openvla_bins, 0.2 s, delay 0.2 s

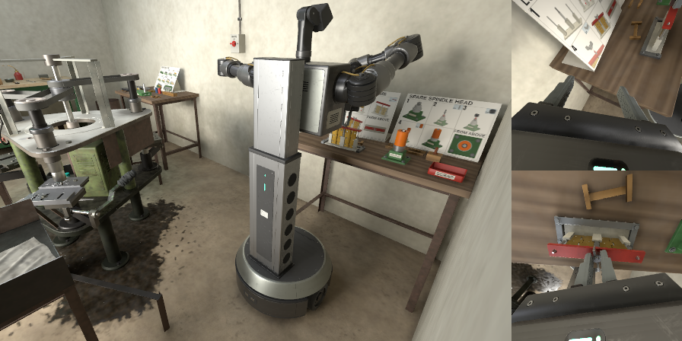R 491 -258 1418, -1 90 44, 91 19 -38, 15. L 269 -460 1673, 77 61 21, -39 70 -60, 79. Base. Camera 1330, 0 -90 -44

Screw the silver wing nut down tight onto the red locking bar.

128 128 128 128 199 163 0 128 128 128 128 128 128 184 128 128 128
